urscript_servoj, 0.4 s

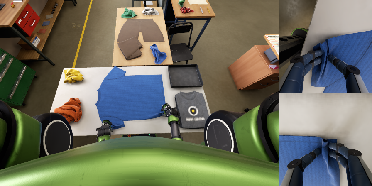R joints 8 -24 90 23 -29 148, 324 -235 18, 0 1 -100, -99 -14 0, 18, tips 0 -19 145, 12 17 146, -12 16 147. L joints 15 -39 96 -8 -16 -170, 203 258 18, 1 1 -100, 95 31 1, 13, tips 0 14 146, 12 -16 146, -12 -18 146. Torso joints 833. Base. Head -1 66. Camera 88 -2 1016, 40 -1 -92, -2 -100 0
servoj([0.1438, -0.4205, 1.5625, 0.3947, -0.4997, 2.5781]) # right
rq_move(218) # right
set_thumb([0.000, -0.019, 0.145]) # right
set_index([0.012, 0.017, 0.146]) # right
set_middle([-0.012, 0.016, 0.147]) # right
servoj([0.2576, -0.6846, 1.6709, -0.1453, -0.2841, -2.9595]) # left
rq_move(228) # left
set_thumb([0.000, 0.014, 0.146]) # left
set_index([0.012, -0.016, 0.146]) # left
set_middle([-0.012, -0.018, 0.146]) # left
set_torso([0.833])
set_base([0.000, 0.000, 0.0000])
set_head([-0.0228, 1.1560])

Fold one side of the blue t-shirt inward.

servoj([0.1326, -0.4029, 1.5443, 0.3797, -0.4983, 2.5995]) # right
rq_move(247) # right
set_thumb([0.000, -0.011, 0.145]) # right
set_index([0.012, 0.009, 0.146]) # right
set_middle([-0.012, 0.008, 0.147]) # right
servoj([0.2602, -0.6692, 1.6619, -0.1349, -0.2938, -2.9716]) # left
rq_move(255) # left
set_thumb([0.000, 0.006, 0.146]) # left
set_index([0.012, -0.008, 0.146]) # left
set_middle([-0.012, -0.012, 0.146]) # left
set_base([0.000, 0.000, -0.0002])
